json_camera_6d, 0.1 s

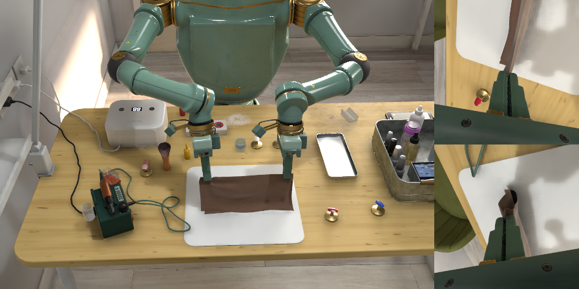R -27 84 1266, 11 94 33, -1 -33 94, 2. L 188 76 1270, 2 91 42, -1 -42 91, 2. Base. Camera 1753, -2 -76 -66
{"right": {"position": [-0.027, 0.084, 1.266], "rotation": [-0.994, 0.104, 0.029, -0.007, -0.329, 0.944], "gripper": 0.002}, "left": {"position": [0.188, 0.076, 1.270], "rotation": [-1.000, 0.020, -0.003, -0.011, -0.419, 0.908], "gripper": 0.002}, "base": [0.000, 0.000, 0.000]}

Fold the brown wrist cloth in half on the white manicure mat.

{"right": {"position": [-0.027, 0.081, 1.308], "rotation": [-0.994, 0.107, 0.030, -0.005, -0.311, 0.950], "gripper": 0.000}, "left": {"position": [0.189, 0.073, 1.311], "rotation": [-1.000, 0.023, 0.000, -0.009, -0.373, 0.928], "gripper": 0.000}, "base": [0.000, 0.000, 0.000]}
